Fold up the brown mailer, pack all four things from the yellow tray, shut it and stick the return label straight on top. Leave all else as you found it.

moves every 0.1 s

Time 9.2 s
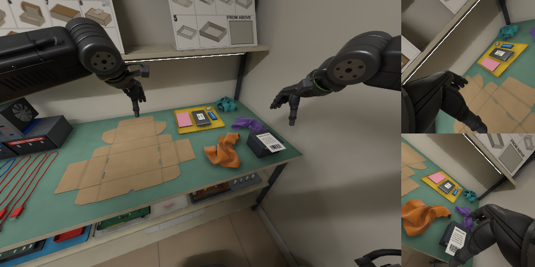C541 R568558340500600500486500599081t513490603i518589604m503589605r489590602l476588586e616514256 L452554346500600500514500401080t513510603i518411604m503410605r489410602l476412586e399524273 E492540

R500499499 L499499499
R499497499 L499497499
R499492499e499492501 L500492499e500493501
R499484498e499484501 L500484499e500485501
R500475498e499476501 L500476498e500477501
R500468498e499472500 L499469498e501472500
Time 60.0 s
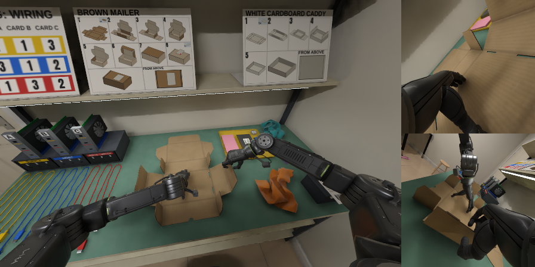C540 R536633341482598500402482499015t514520590i515557592m505537557r491535550l482534546e608584284 L484656332500600503489503401080t512520598i517402600m503401600r489401597l476404580e414603273 E492540

Rm500500505l500500502
Rm500499504r500500502l500500501
Rl500500501
Lm500509502
R500494500r500500501l500500501
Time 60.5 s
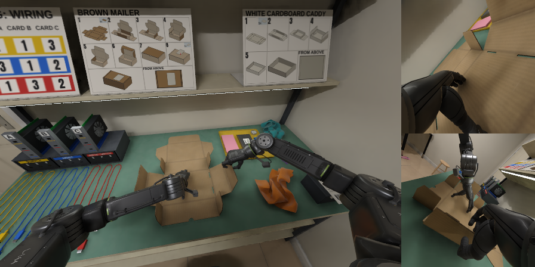C540 R536633341482598500402482499015t514520591i514559592m505537562r491535554l482534549e608584284 L484656332500600503489503401080t513520598i517402600m503401601r489401597l476404580e414603273 E492540

R501483500
R498475491500499498500r500499501 Lt504489504
R492475476500498496500 Lt504488504
R484481461500496494500
R478488450500494493500 Lt505488504
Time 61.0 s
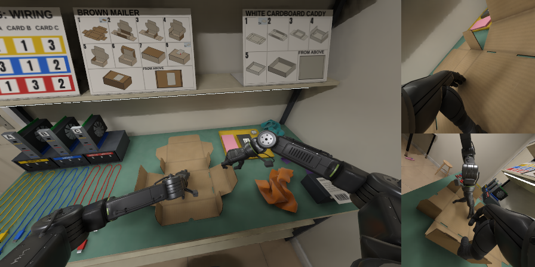C540 R534625333487599500401487496015t514520591i514559592m505536562r492534555l482534549e611580283 L484656332500600503489503401080t512519598i517402600m503401600r489401597l476404580e414603273 E492540

R475495444500493492500 Lm500510503
R475502441500493492500 Lt506488504
R476512443500494492500e501500499
R478525447500494493500
R483528459500495495500
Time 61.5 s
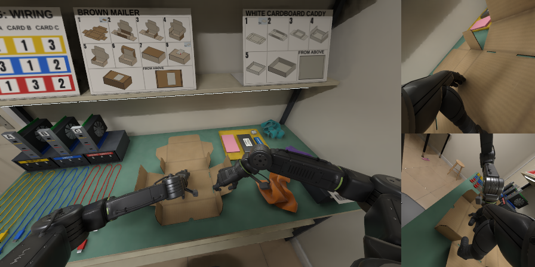C540 R525627312498600500401498488015t514520591i514559592m505536562r492534555l482534549e613579281 L484655332500600503488503401080t513519598i517402600m503401600r489401597l476404580e414603273 E492540

R490520475
Lt504488505m500511503
hold
Lt505488505
Lt504487505
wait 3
Lt505486504m501510503
hold
hold
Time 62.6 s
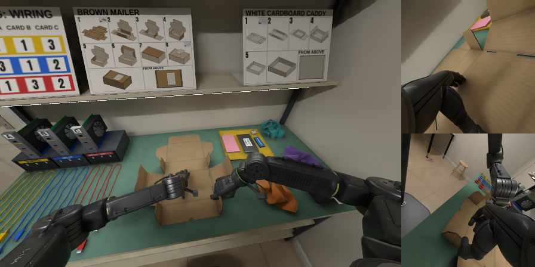C540 R523632306500600500401500485015t514520591i514559592m505536562r492534555l482534549e612582281 L484655332500600503489503401080t513519598i517402600m503402600r489401597l476404580e414603273 E492540

R500509500
R500517501 Lm500511503
R500524500
R499525500
R499525500 Lt505488505
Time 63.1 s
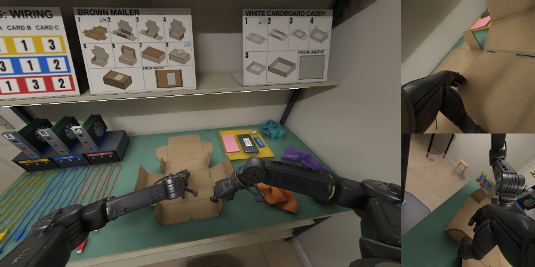C540 R523638306500600500401500485015t514520591i514559592m505536562r492534555l482534549e611584281 L484655332500600503489503401080t513519598i517402600m504402600r489401597l476404580e414603273 E492540

R500524500
R500517500
hold
hold
hold
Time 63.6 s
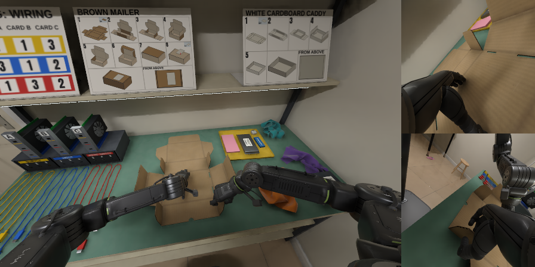C540 R523645306500600500401500485015t514520591i514559592m505536562r492534555l482534549e610587280 L484655332500600503489503401080t513520598i517402600m503403600r489401597l476404580e414603273 E492540

Lt504487504m500509503
hold
Rt501505500i501495500l501499501
hold
Ri501495500
Ri500495500 Lt505488505
Rt500501500i500495500
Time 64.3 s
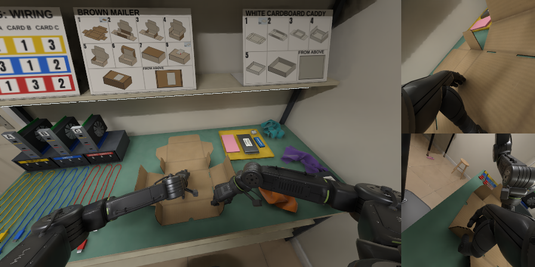C540 R523645306500600500401500485008t515525591i515553592m505536562r492533556l482533550e610587280 L484655332500600503489503401080t513519598i517402600m503402600r489401597l476404580e414603273 E492540

Rt500501500i500495500
Rt500503500i501495500 Lm500509503
Rt500503500i501495500 Lt504487504
Rt500503500i501495500 Lm500508503
Rt500504499i500495499
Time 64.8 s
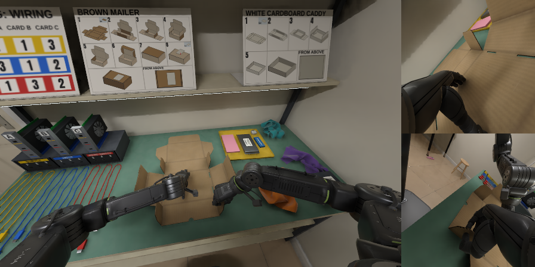C540 R523645306500600500401500485002t515527591i516546592m505536562r492533556l482533550e610587280 L484655332500600503489503401080t513520598i517402600m503402601r489401597l476404580e414603273 E492540

Rt500501499i500498499 Lm500508502
Rt501508495i501493495m500500499r500500498l500500498
Rt502516490i503487489m500500497 Lt505488504
Rt503522485i504483485r500500497l501500498
Rt503520486m500500497l501500498
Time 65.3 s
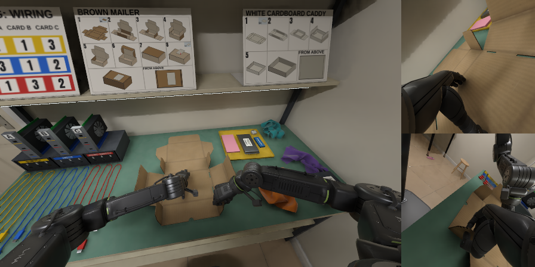C540 R523645306500600500401500485000t515531590i516543590m505537559r492534553l482533548e610587280 L484655332500600503489503401080t513519598i517402600m503402600r489401597l476404580e414603273 E492540

R500500500t503522486i504481485m500500497r500500498
Rr500500498l500500498
Rm500500497r500500498l500500498 Lm500508503
R500500501t503521485i504481484r500500498
R496495507 Lt505489505
R492490515m500500498r500500498l500501498
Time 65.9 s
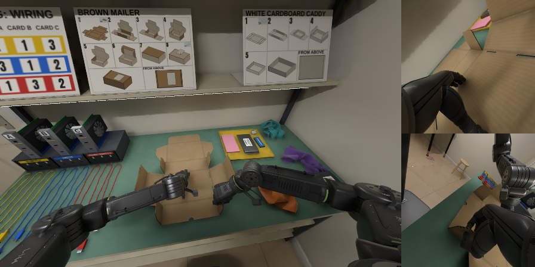C540 R522644307500600500401500485000t515530590i517542591m505537556r492533550l482533545e610587281 L484655332500600503489503401080t513519598i517402600m503402600r489401597l476404580e414603273 E492540

R491489523 Lt504489505
R493490528 Lt504489504
R494494532501500500500t503522484m500500498r500501499l500501499
R495498533502500500500
R495502533505500500500 Lt504490503
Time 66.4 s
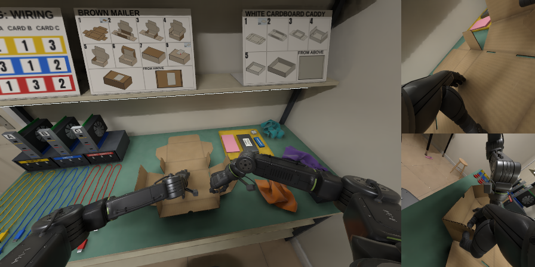C540 R520641317500600500401500485000t516530590i517542590m505538553r492534548l482534543e605587286 L484655332500600503489503401080t513518599i517402600m503402601r489401597l476404580e414603274 E492540

R495506532508500501500
R495510531510500501500r500501499l500501499
R495514530511500502500 Lm501508502
R496516526510500501500 Lt504491504
R497515521508500501500
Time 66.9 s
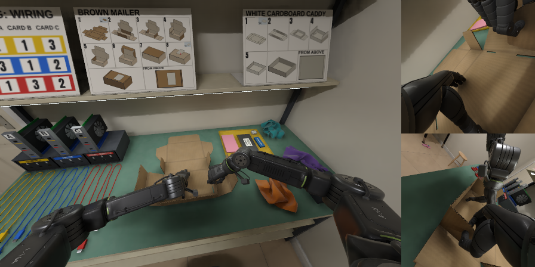C540 R518644330498599513401500485000t518530591i516541590m505538553r492535547l482535542e601590289 L484655332500600503489503401080t513519598i517402600m504402600r489401597l476404580e414603273 E492540

R499507510504500501500r499501499
R501497499500500500500
R503489487495500499500
R504486479492500498500
R505486472489500498500
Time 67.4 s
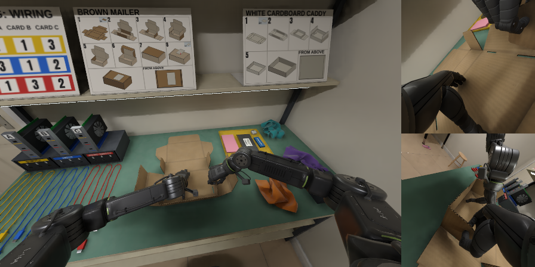C540 R518643328498599511401500485000t517531591i516542591m505538553r491536547l481536542e602589288 L484655332500600503489503401080t513520598i517402600m503403600r489401597l476404580e414603273 E492540

R505489470488500498500 Lm500506502
R504494477491500499500
R502497486t501521484i505481482
hold
R500499498
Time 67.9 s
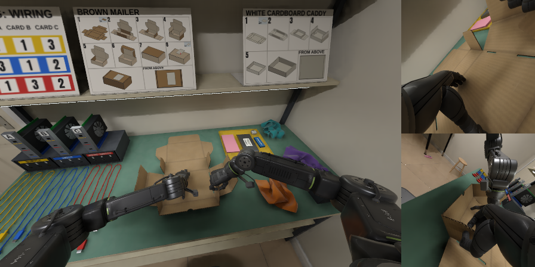C540 R520640319499600501401500485000t516531591i516542592m505538553r491536547l481536542e605588286 L484655332500600503489503401080t513520598i517402600m503403600r489401597l476404580e414603273 E492540

Lm500505503
hold
Rt500512493i503489492 Lm500505502
Rt500500499i500499500 Lt504490503
Rt500499500i500501500
Rt500498500i500502501 Lm501504502
Rt500498500i500502500
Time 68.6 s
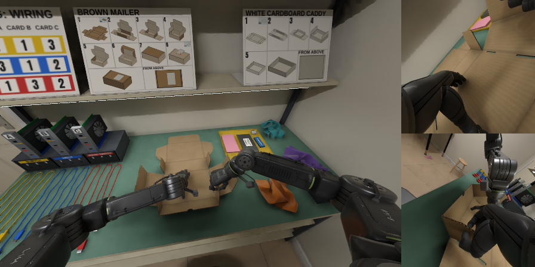C540 R520640319500600500401500485000t516529591i516543592m505538553r491536547l481536542e604588286 L484655332500600503489503401080t513519598i517402600m503402600r489401597l476404580e414603273 E492540

Rt500497500i500503500
Rt499493500i499510500m500499503r500499503l500499503
Rt498489500i498514500m500500505l500499502
Rt498493499i498512499m500500505r500499506l500499504 Lt505491504m500505502
Rt499498499m500500505r500499503l501498505 Lt505492504
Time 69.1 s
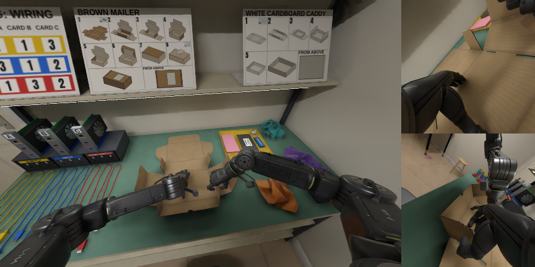C540 R520640319500600500401500485013t515520591i515555592m505537556r491535549l481535544e604588287 L484655332500600503489503401080t513519598i517402600m504402600r489401597l476404580e414603273 E492540

Rm500499504 Lt504492504
Rm500499504r500500502
Rl500500502 Lt504491503
hold
R499493500r500500502e501494503
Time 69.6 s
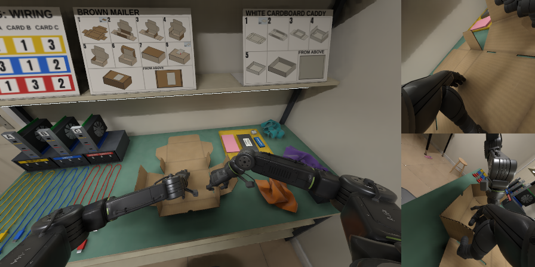C540 R520640319500600500401500485015t515520590i514559591m505536562r491534554l482533550e604588286 L484655332500600503489503401080t513519598i517402600m503402601r489401597l476404580e414603273 E492540

R500480500
R499470505
R498467512501500500500
R496473525504500500500 Lm501504502
R494484538506500501500
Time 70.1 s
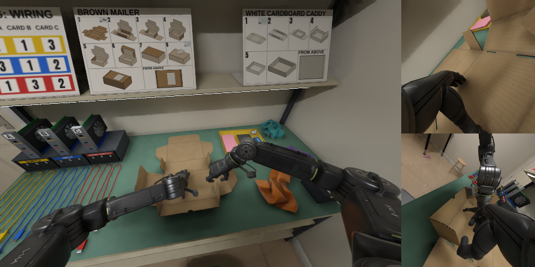C540 R519630323500600502401500485015t515520590i514559591m505536562r491534555l482533550e604583289 L484655332500600503489503401080t513519598i517402600m503402601r489401597l476404580e414603273 E492540

R493495548508500501500
R492501553508500501500 Lt504492503m500504501
R492503554509500501500
R492503555509500501500
R492504555510500501500
